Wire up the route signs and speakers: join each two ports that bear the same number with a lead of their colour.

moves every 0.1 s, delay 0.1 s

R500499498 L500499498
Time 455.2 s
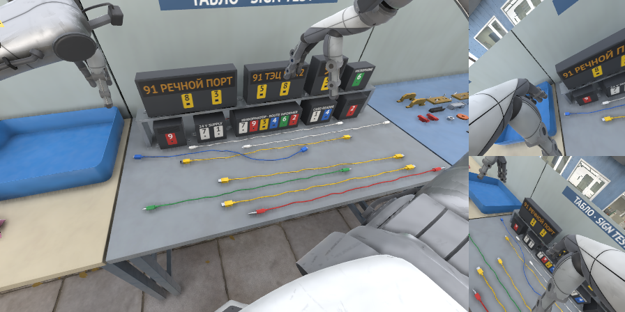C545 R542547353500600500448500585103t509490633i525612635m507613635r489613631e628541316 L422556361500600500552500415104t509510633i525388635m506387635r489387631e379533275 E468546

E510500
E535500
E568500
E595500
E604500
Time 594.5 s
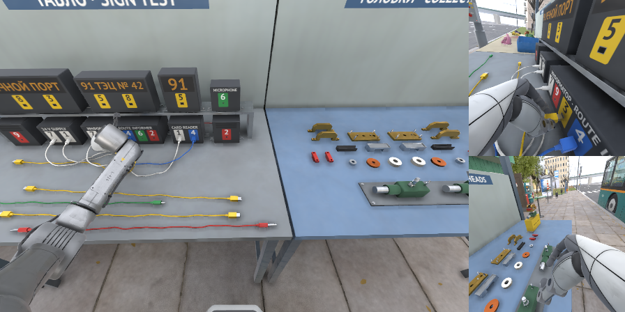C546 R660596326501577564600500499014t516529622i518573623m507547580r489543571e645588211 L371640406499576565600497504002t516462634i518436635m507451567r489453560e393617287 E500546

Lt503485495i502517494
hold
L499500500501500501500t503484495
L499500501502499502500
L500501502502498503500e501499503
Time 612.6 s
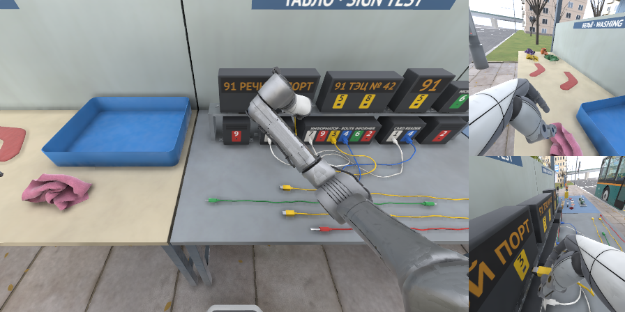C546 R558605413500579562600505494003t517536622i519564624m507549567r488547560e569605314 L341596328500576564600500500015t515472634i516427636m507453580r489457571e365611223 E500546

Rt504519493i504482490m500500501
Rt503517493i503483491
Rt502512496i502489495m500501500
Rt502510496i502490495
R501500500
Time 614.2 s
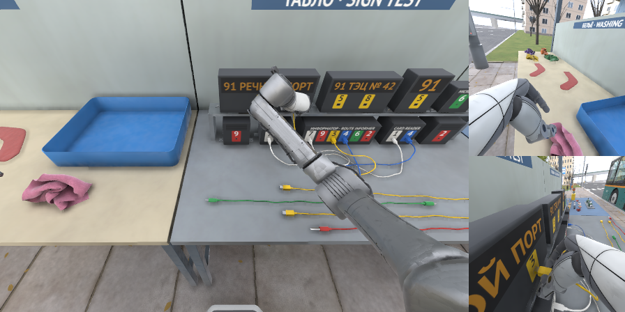C546 R558606419498579562600502500004t517536622i519563623m507548567r489547560e569603316 L341596328500576565600500500015t515472634i516427636m507453580r489457571e365611224 E500546

R500499502499500500500t504529487i506473483
R500500504499501500500t505533483i507470479
R499500507t505533483
R499501508t505533483
R499500510t504532484
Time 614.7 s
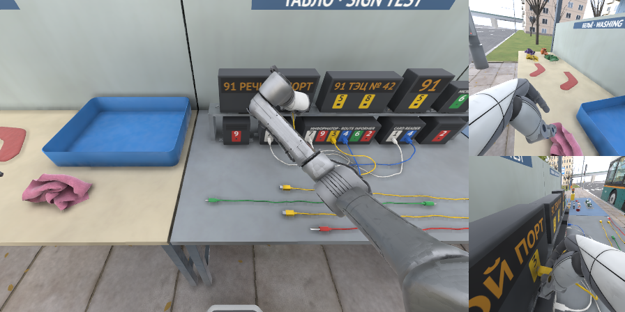C546 R558606420499579561600502499003t517537622i519564623m507548568r489546561e568601317 L341596328500576565600500500015t515472634i516427636m507453580r489457571e365611224 E500546

R499501511t504532484
R499501509t504532484e498492505
Rt504532484
Rt504532484
Rt504532484
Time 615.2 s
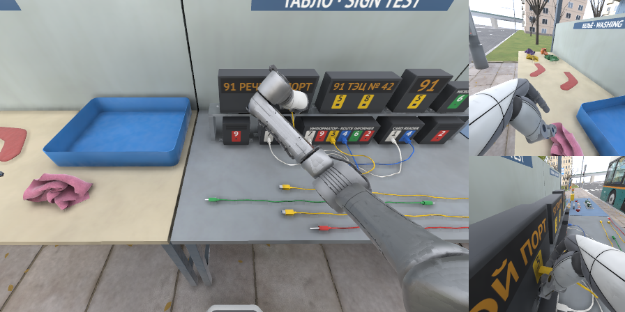C545 R558606423499579561600502499003t517537622i519564623m507548568r489546561e567600320 L341596329500576565600500500015t515472634i516427636m507453580r489457571e365611225 E500546

Rt504532484
Rt504532484
R499501507t502525489i505476485
R500500503t501509497i502491496
R501499499t500499500i500500501
R501492493i500501500
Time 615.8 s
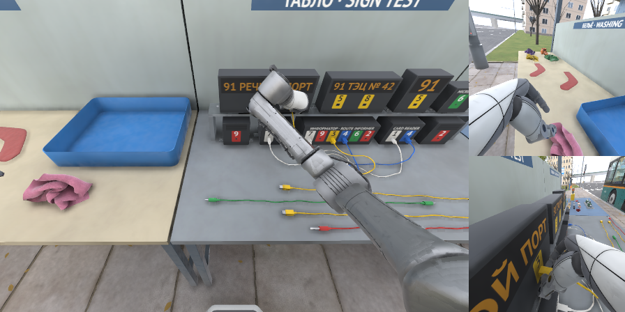C546 R558606422499579561600502499003t517537621i519564623m507548568r489546561e567600319 L340596329500576565600500500015t515472634i516427636m507453580r489457571e365611225 E500546

R501483484t500499500
R501474472t500499500i500500499
R502471461500499500500t500498500i500501499m500500501
R506475453500495500500t499494500i499506500m500499506r500498505e518514488
R510483451499490500500i499507500r500499506e515525479
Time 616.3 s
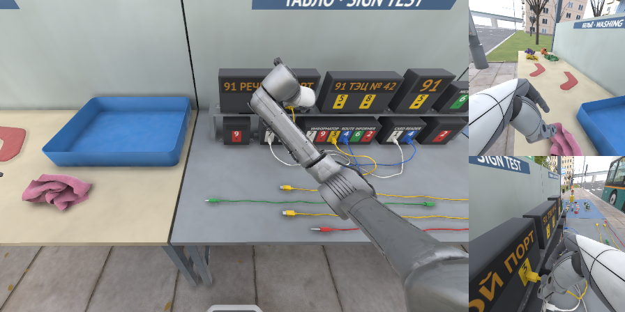C546 R558596409498579562600502501007t517534622i519566623m507548569r489546561e571603316 L341596328500576565600500500015t515472634i516427636m507453580r489457571e365611223 E500546

R519497453499481500500m500500507r500499506e522535467
R526508455500473500500t500498501m500500506r500499506e538537456
R530513456501468500500m500500505e552533448
R530513457501467501500r500499503e554526444
R529513458501467501500m500500502e552519441
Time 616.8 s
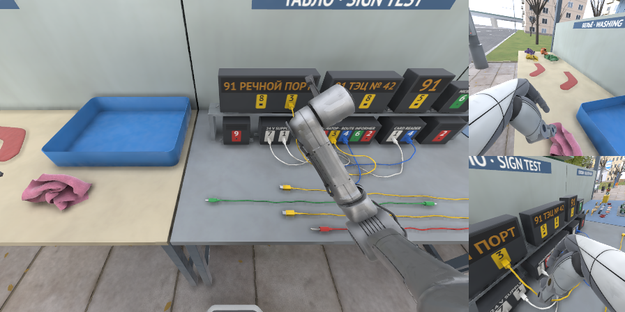C546 R568597385472578555590502543015t516529622i518573623m507547579r489544570e588619297 L341596328500576565600500500015t515472634i516427636m507453580r489457571e365610224 E500546

R528514458501467500500r500500501e551513438
R527514458501467500500
R528514459501467501500
R528513459501466501500
R528513460501467501500
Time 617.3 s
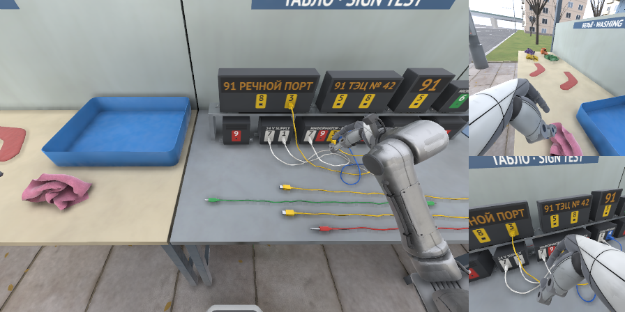C546 R581604363445578530549501587015t516529622i518573623m507547580r489544571e614625264 L340596328500576565600500500015t515472634i516427636m507453580r489457571e365610224 E500546

R526513463500469501500
R523511467500472501500
R517507475501479501500e515488479
R512505483500486501500
R506503491500493501500
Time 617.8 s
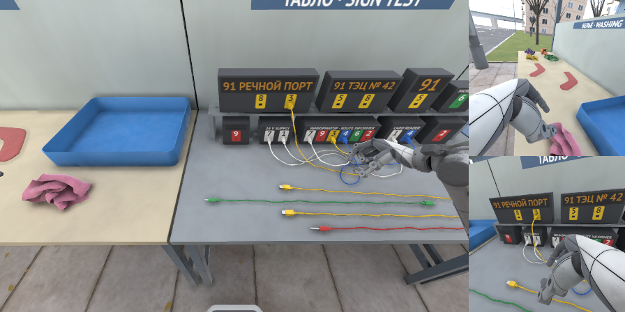C546 R591610345436577503503499600015t516529622i518573623m507547580r489544571e629616243 L340596329500576565600500500015t515472634i516427636m507453580r489457571e365611224 E500546

hold
hold
hold
B500504500
B498515500
B497526501
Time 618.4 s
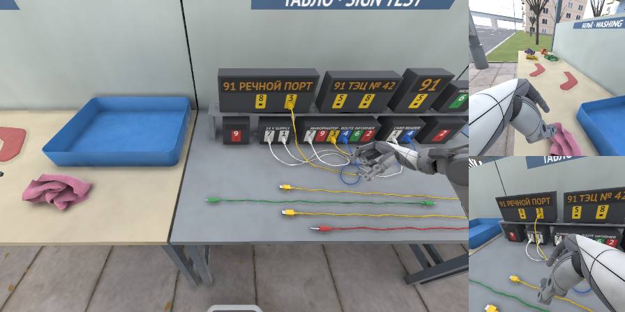C546 R592611344436577500500499600015t516529622i518573623m507547580r489544571e630616241 L340596329500576565600500500015t515472634i516427636m507453580r489457571e364611224 E500546

B497528501
B498518501
hold
hold
hold
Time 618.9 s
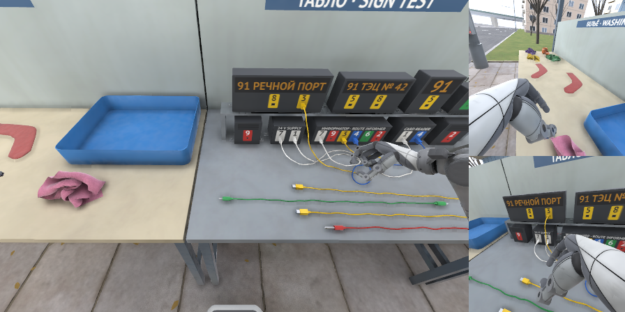C546 R593610344437577500500499600015t516529622i518573623m507547580r489544571e633616241 L341597329501576565600499500015t515472634i516427636m507453580r489457571e368611224 E500546

hold
hold
hold
hold
hold
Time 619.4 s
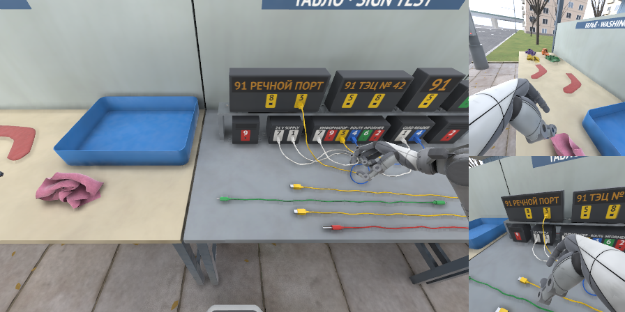C546 R592610344436577500500500600015t516529622i518573623m507547580r489544571e631616241 L340596329500576565600500500015t515472634i516427636m507453580r489457571e365611224 E500546

R501506492t500501500
R499513483t500502499i500499500
R498522473t501509498i501492498m500500498r500500498
R497529465t500501500i500500501m500499500r500499500
R498536459t500507499i501493498m500500499r500500499
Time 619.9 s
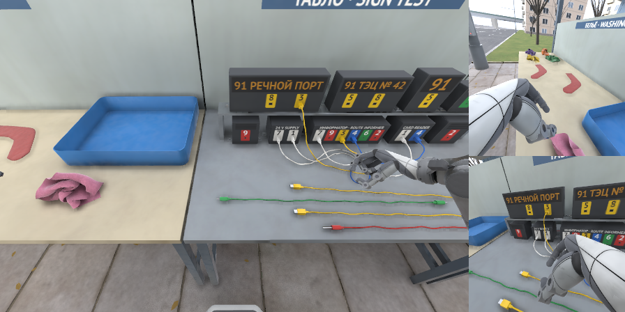C546 R591616338436577500500499600011t517532622i518571623m507547580r489544571e628618233 L340596328500576564600500500015t515472634i516427636m507453580r489457571e365611224 E500546

R498539458t499496501i499502501m500500501r500500501
R498540463e477511456
R498538471e478510466
R498530480499500500500
R499520487i500501500
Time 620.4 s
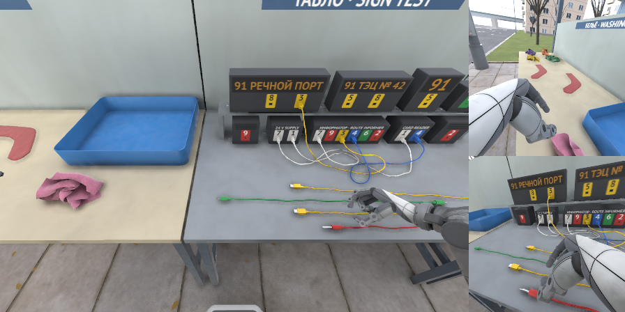C546 R590636319436577501500499600011t516531622i518571624m507547580r489543571e617624210 L340596329500576565600500500015t515472634i516427636m507453580r489457571e365611225 E500546

R500510493
hold
hold
hold
R494506500
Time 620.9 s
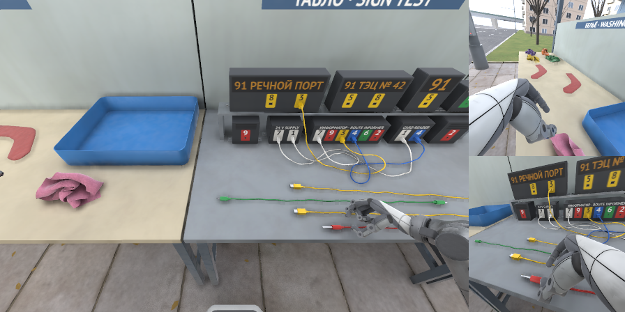C546 R589641316436577500500500600012t516530622i518572624m507547580r489543571e615625205 L340596329500576564600500500015t515472634i516427636m507453580r489457571e365610225 E500546

R488513499
R486517499
R488517499
R492516499
R495514499
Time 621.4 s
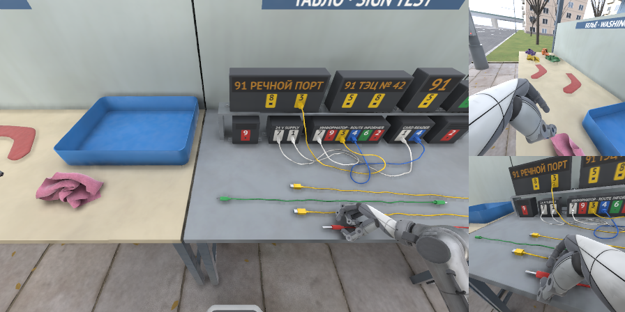C546 R584649316436577500500500600013t516530622i518572624m507547580r489543571e610628205 L340596329500576564600500500015t515472634i516427636m507453580r489457571e365610225 E500546

R498508499
hold
Rt500503500i500497500
Rt500504501i500496501
Ri500496501
